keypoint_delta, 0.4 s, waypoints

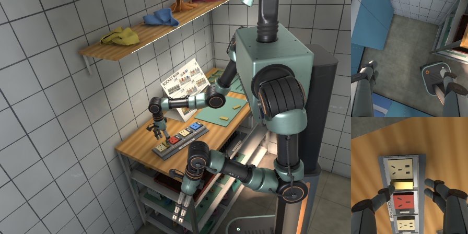R -215 942 1175, 0 100 0, -63 0 77, 61, tips 0 -39 146, 12 39 147, -12 39 147. L -83 794 614, -29 96 1, 37 11 92, 126, tips 0 75 145, 12 -74 147, -12 -74 147. Base. Camera 1011, -9 56 82, 99 15 0

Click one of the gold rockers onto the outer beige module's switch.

R511514486502501496496501503t500500500i500500500m500500500 L500500500 B500500500
